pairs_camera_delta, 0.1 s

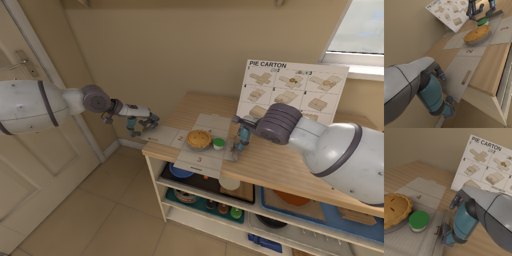R 194 53 616, -21 66 72, 34 -64 68, 32, tips 22 22 136, 24 94 137, 8 55 93. L -218 15 697, 6 72 69, -80 45 -40, 31, tips 24 -23 135, 24 -94 137, 8 -55 93. Base. Head 25 38. Camera 451, 0 -78 -62

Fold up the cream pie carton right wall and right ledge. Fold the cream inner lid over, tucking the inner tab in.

R: position x=+15 y=+0 z=-15 rotation rx=+0.0 ry=-5.4 rz=+6.0 grip=+1 thumb thumb_x=+2 thumb_y=+0 thumb_z=+0 index index_x=+0 index_y=+1 index_z=+0 middle middle_x=+0 middle_y=+0 middle_z=+0 | L: position x=+0 y=+0 z=+0 rotation rx=+0.0 ry=-0.1 rz=+0.0 grip=-1 thumb thumb_x=+0 thumb_y=-1 thumb_z=+0 index index_x=+0 index_y=-1 index_z=+1 middle middle_x=+0 middle_y=+0 middle_z=+0 | base forward=+0 left=+0 turn_left=+0.0 | head pan=-0.1 tilt=+0.0
